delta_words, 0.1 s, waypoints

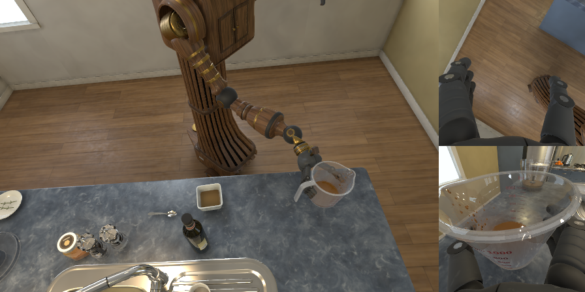R 297 904 458, 39 20 -90, -91 -10 -41, 116, tips 0 -72 145, 23 64 146, 0 62 147, -23 59 147. L 450 586 1209, 27 90 -34, -88 9 -47, 126, tips 0 76 145, 23 -74 147, 0 -74 147, -23 -74 147. Camera 1022, -8 80 59, 99 10 0

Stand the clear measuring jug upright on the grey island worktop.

R right 61 down 33 near 6 tipaway 1 ccw 5 tipright 3 close 14t500530507i500480502m500481502r500484502 L right 1 near 1 tipaway 0
